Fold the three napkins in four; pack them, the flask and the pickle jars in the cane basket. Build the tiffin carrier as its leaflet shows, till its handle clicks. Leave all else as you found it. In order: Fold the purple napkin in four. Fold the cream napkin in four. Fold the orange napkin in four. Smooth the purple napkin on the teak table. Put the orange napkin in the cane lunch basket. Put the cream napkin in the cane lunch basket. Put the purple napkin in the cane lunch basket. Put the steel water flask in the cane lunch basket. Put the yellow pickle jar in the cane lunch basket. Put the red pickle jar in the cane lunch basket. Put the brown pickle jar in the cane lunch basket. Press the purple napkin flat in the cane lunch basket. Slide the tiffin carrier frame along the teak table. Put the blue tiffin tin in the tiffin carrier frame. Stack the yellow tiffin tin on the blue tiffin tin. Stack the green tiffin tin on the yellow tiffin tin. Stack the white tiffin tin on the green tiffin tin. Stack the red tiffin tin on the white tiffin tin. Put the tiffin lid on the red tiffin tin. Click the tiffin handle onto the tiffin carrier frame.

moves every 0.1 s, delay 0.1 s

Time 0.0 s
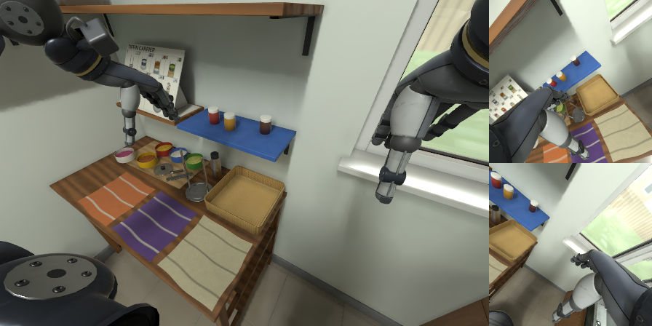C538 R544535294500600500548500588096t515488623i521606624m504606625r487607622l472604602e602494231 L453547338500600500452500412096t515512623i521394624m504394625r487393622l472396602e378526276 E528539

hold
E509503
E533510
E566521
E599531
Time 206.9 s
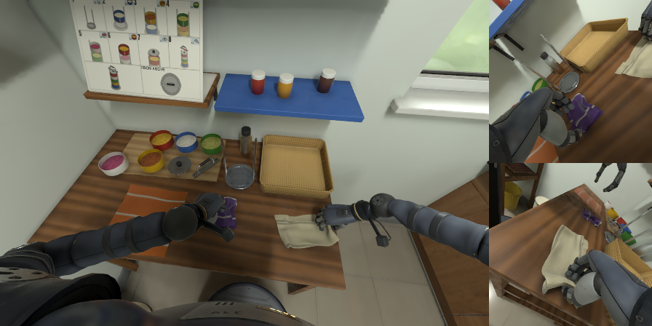C552 R580681311500600500401500513019t515530624i521563625m504563625r487564622l472566609e627582256 L479648309500600500466500406043t515482625i521425626m504424626r487424622l473422610e392607266 E508552

Ri500503500m500503500r500503500
R500501500
Rt500497500i500503500m500503500r500503500l500503500
Rt500497500i500503500r500503500l500504500
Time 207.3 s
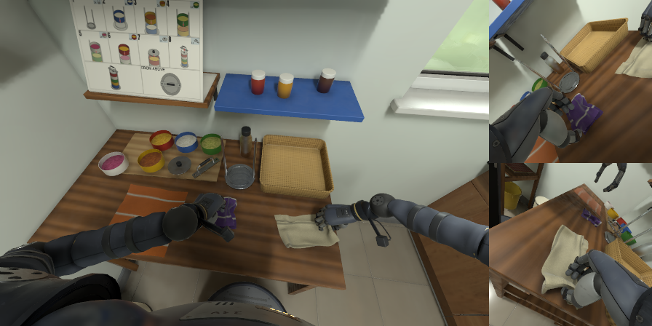C552 R580681311500600500401500513025t515527624i521567625m504567625r487567622l472569609e627582256 L479648309500600500466500406043t515482625i521425626m504424626r487424622l473422610e392607266 E508552

hold
hold
Rt500497500i500503500m500503500r500503500l500503500
Rt500496500i500504500m500504500r500504500l500503500
Ri500503500
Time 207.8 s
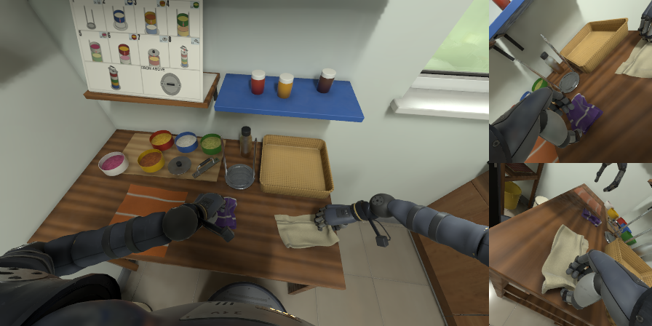C552 R580681311500600500401500513032t515523624i521571625m504571625r487571622l472574609e627582256 L479648309500600500466500406043t515482625i521425626m504424626r487424622l473422610e392607266 E508552

R500501500
Rt501497500i500503500m500503500r500503500l500503500
Rt501496500l500503500
hold
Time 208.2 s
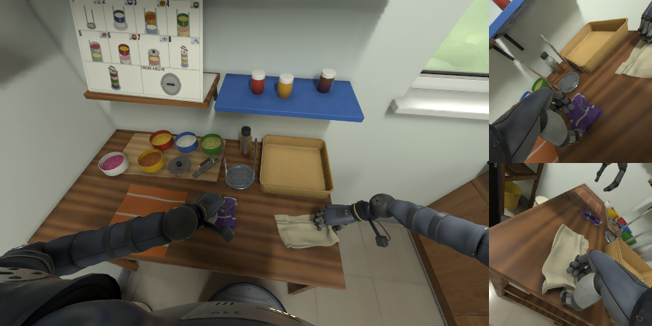C552 R580681311500600500401500513039t515520624i521574625m504574625r487575622l472577609e627583256 L479648309500600500466500406043t515482625i521425626m504424626r487424622l473422610e392607266 E508552

Rt500498500
Rt500497500i500503500m500503500r500503500l500503500
R500501500t500497500i500504500m500504500r500504500l500504500
Ri500503500
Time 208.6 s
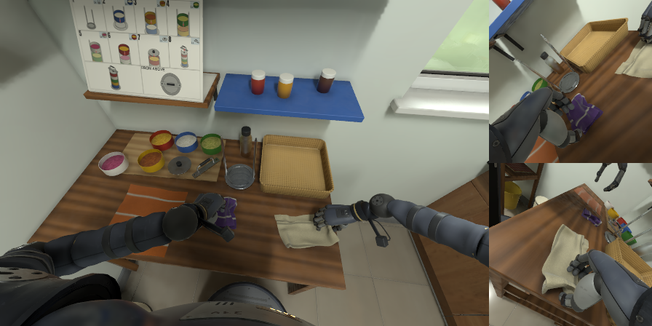C552 R580681311500600500401500513046t515516624i521577625m504577625r487577622l472579609e627583256 L479648309500600500466500406043t515482625i521425626m504424626r487424622l473422610e392607266 E508552

hold
Rt500497500i500503500m500502500r500503500l500503500
Rt500496500m500503500
Rt500497500i500503500
hold
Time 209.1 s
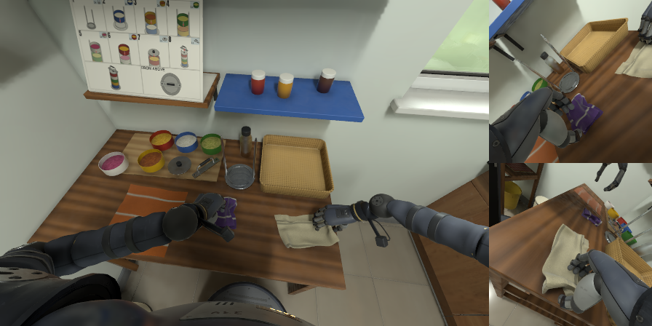C552 R580681311500600500401500513055t515512624i521582625m504582625r487582622l472584609e627583256 L479648309500600500466500406043t515482625i521425626m504424626r487424622l473422610e392607266 E508552

R500501500
hold
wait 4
L500499500
R500499500e502501499 Le500504502
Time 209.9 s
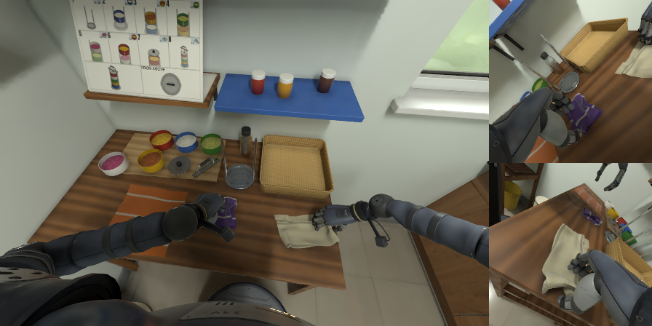C552 R580682311500600500401500513056t515512624i521582625m504582625r487582622l472584609e627583256 L479648309500600500466500406043t515482625i521425626m504424626r487424622l473422610e392607266 E508552

Re504503498 Le500508503
Re505505497 Le500512505
R500499500e506506497 Le501514506
Re506507496 L500499500e501516507
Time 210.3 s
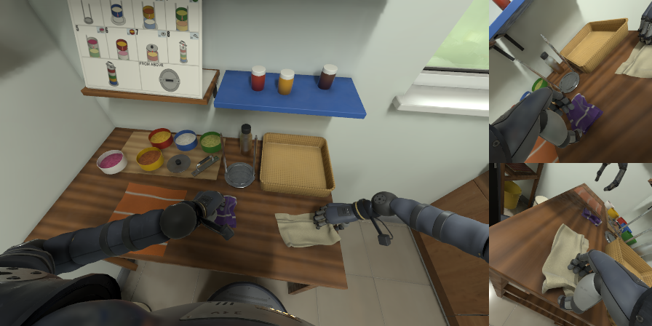C552 R580676311500600500401500513056t515512624i521582625m504582625r487582622l472584609e629580255 L479642310500600500466500406043t515482625i521425626m504424626r487424622l473422610e392606268 E508552

Re506508496 Le502516507
R500500499e505508497 Le502515507
Re504506497 L500500500e502512506
R500501500e502505499 Le501509504
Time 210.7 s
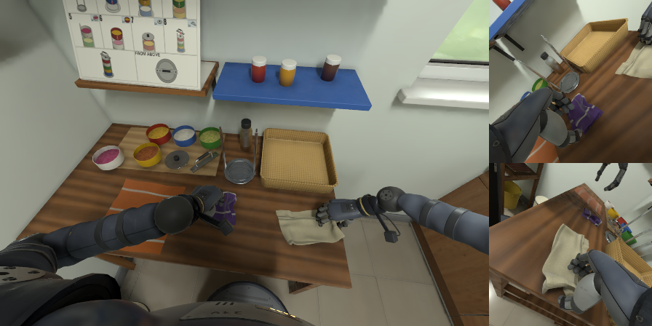C552 R580669311500600500401500513056t515512624i521582625m504582625r487582622l472584609e631576253 L479635309500600500466500406043t515482625i521425626m504424626r487424622l473422610e392605271 E508552

Re501503500
hold
hold
hold
hold
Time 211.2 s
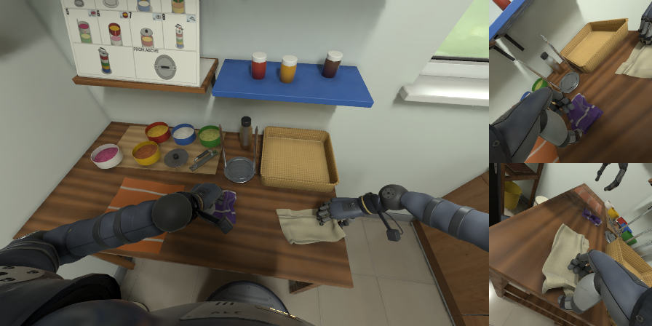C552 R580668311500600500401500513056t515512624i521582625m504582625r487582622l472584609e631575253 L479634309500600500466500406043t515482625i521425626m504424626r487424622l473422610e393605271 E508552

R499502500
R499503500
R500503500
hold
hold
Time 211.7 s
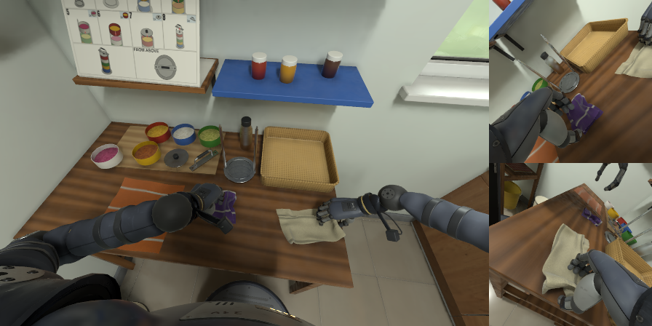C552 R580668312500600500401500513055t515512624i521582625m504582625r487582622l472584609e631575253 L479634310500600500466500406043t515482625i521425626m504424626r487424622l473422610e393605272 E508552

R502503499t500499500i500501500m501502500r500501500l501501500
R504503499m501502501l501500500
R507503498t500498500i500502500m501503501r500502500l500501500
R509502498t500499500i499501500l500501500
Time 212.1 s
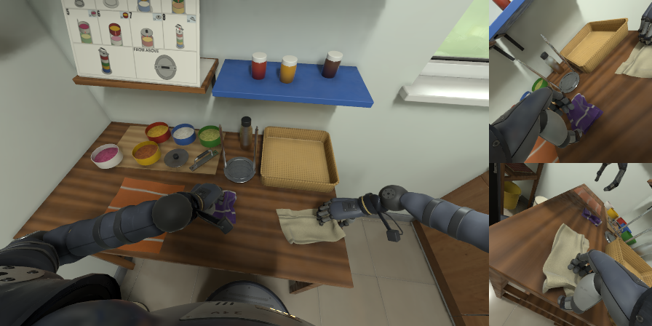C552 R581668312499600500401499513058t515511624i521583625m504584625r487583622l473585609e631575252 L479634309500600500466500406043t515482625i521425626m504424626r487424622l473422610e393605271 E508552

R510503497t500498500m500501500l500502500
R510503498t500499500i500501500r500501500
R510503498t500498500m499500500r500502500l500502500
R510503498l500501500
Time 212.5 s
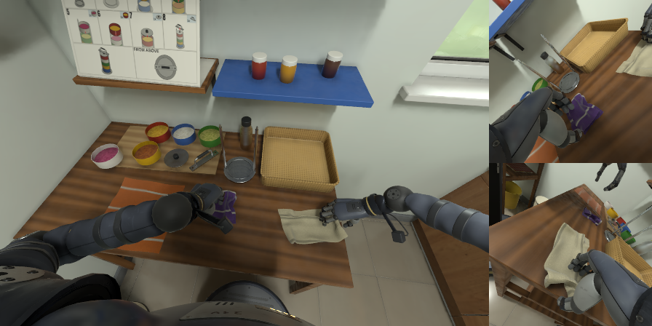C552 R585668311499600500401499513061t515509624i521584625m504587625r487584622l472587609e632575251 L479634310500600500466500406043t515482625i521425626m504424626r487424622l473422610e393605272 E508552

R511503497t500498500i500502500l500501500
R511503497
R510503498m500499501r500501500l500501500
R510503498t500499500i500501500
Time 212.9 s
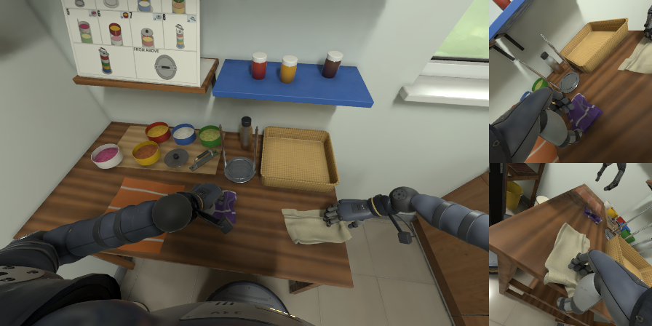C552 R588668310499600500401499513065t515508624i521586625m504588625r487586622l472588609e633575250 L479634310500600500466500406043t515482625i521425626m504424626r487424622l473422610e393605272 E508552

R509504498t500499500i500501500r500502500l500501500
R508504498m501497501
R507504498t500499500
Rm501496501
